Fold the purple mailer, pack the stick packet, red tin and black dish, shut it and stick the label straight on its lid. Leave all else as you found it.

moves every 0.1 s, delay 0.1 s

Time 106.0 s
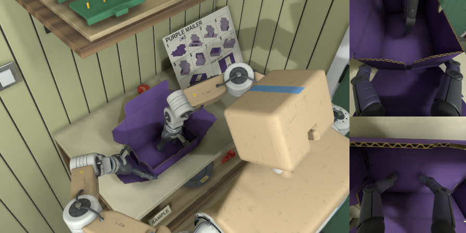C548 R493758448487598517425502434044t500470647i500530646e551666442 L467757426558563551565501424126t500585639i500417640e445692339

R503509499498499501500i500506502 L504497502i500517506
Rt500501500 L506496504t500490505i500514506
Ri500505502 L507495505500499500500t500492504i500512505
L509494507501499499500t500493503i500510504
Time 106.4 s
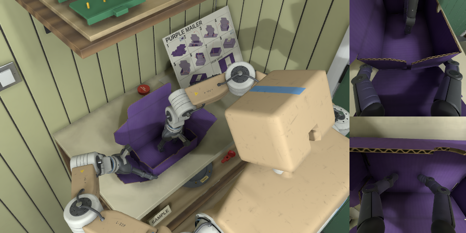C548 R493758448486598516425500433042t500470646i500529646e552666443 L467756426558564550565501424126t500584640i500419641e445692340

L511494508501499499500t500495502i500507503
Rt500502501 L511494507t500496502i500504502
L509494506501499500500i500507504
Rt500503501i500506503 Lt500492504i500514506
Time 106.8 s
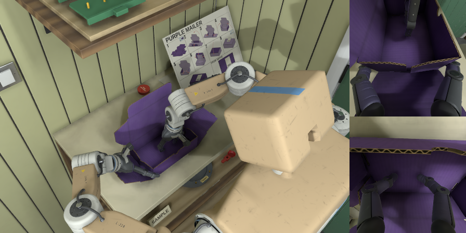C548 R493758448486598516425500433042t500469646i500528646e552666444 L469756427558564551566500425126t500585639i500417640e445692340

Rt500504501 Lt500487506i500523509
Ri500507503 Lt500488506i500522508
R502509498499500501500t500505500 Li500520507
Lt500492504i500516506
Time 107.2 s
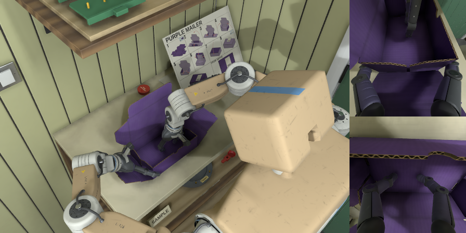C548 R493758448486598516425501433042t500469647i500527647e552666443 L469755428558563552567500426126t500582641i500419641e445692340

Rt500506499 Lt500493503i500513505
Ri500508502 L506496503t500494503i500511505
L504497502t500496502i500510505
Rt500507499 L503498501
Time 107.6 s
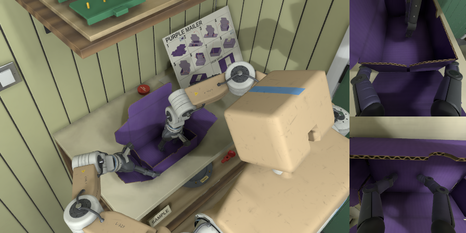C548 R493758448486598516425500433042t500469646i500528647e552666444 L469755428558563552567500426126t500583640i500419641e445692340

L501499500t500497502i500510505
L501499500i500508504
Lt500498501i500506503
Lt500499501i500504502
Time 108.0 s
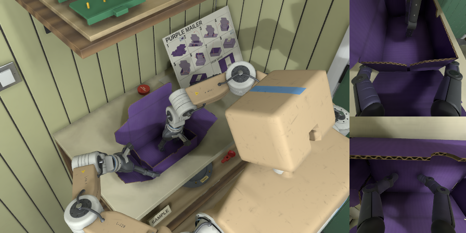C548 R493758449486598516425500433042t500470646i500529647e552666444 L469755428558563552567500426126t500584640i500418641e445692340

Rt500507499 Lt500499500i500502501
Lt500499500i500501500
Li500500501
Lt500497502i500505503
